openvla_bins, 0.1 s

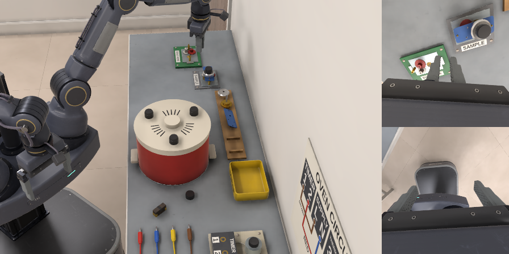R -362 138 1301, 0 74 68, -63 53 -57, 110. L 35 -300 1902, 0 73 68, -31 64 -70, 18. Base. Camera 1164, 0 -74 -68

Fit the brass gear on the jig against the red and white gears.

128 128 128 128 128 128 255 135 140 115 128 124 124 42 128 128 128
